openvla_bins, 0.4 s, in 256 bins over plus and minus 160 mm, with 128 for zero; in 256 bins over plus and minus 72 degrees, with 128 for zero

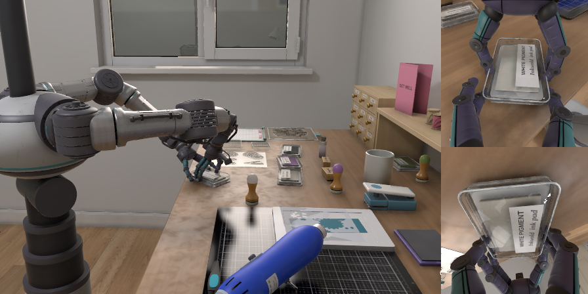R -36 77 1167, -25 84 49, -70 20 -69, 63, tips 0 -37 96, 8 37 97, -8 37 97. L -56 77 1188, 59 75 -29, -69 28 -67, 75, tips 0 44 98, 8 -49 97, -8 -35 99. Camera 1176, 0 -96 -28

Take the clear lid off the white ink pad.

128 124 127 128 128 128 147 128 128 128 128 128 128 128 128 128 128 128 128 128 128 128 185 128 129 128 128 128 128 128 128 128
